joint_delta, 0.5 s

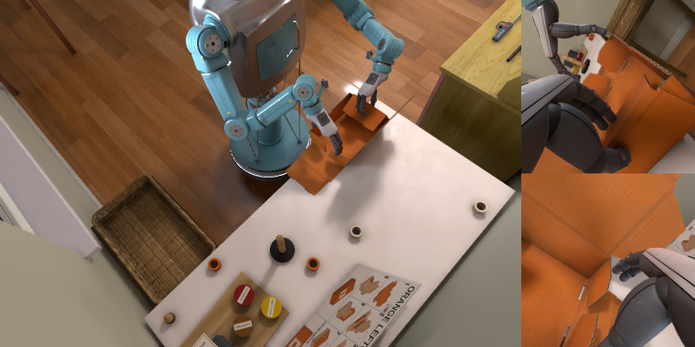R joints 34 13 -38 120 -1 -108 48, 474 -114 895, -1 1 -100, 98 -18 -1, 96, tips 15 -22 118, 22 116 118, 4 116 119. L joints 36 27 -29 103 67 -73 -59, 495 94 875, 31 -15 -94, 1 99 -15, 37, tips 15 -21 124, 21 -73 125, 4 -73 125. Torso joints 292. Base. Camera 863 -659 2021, -37 23 -90, 70 71 -11

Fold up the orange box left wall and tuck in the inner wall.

R488504497486495517506500t500499499i500501499m500501500 L501500499500499500500498t499498500i500501500m500500500 B500500500
